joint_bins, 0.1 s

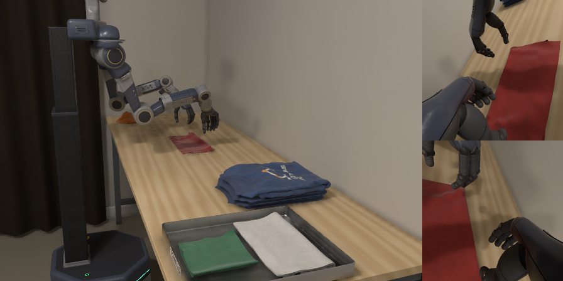R joints -16 32 16 73 19 -80 -50, 563 -72 97, -1 -1 -100, 63 77 -2, 46, tips 15 17 124, 21 77 125, 4 78 125, -13 78 122, -27 80 109. L joints 40 22 -54 97 33 -76 -23, 485 109 106, -1 1 -100, -74 67 1, 54, tips 15 -12 124, 21 -81 125, 4 -81 125, -12 -82 122, -27 -84 109. Torso joints 681. Base. Camera -53 -1881 577, 32 91 -27, 94 -33 2

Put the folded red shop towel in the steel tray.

128 130 126 123 133 126 117 122 128 128 128 128 128 128 128 128 128 128 128 128 128 128 128 130 125 125 130 131 128 116 144 128 128 128 128 128 128 128 128 128 128 128 128 128 128 128 128 128 128 128
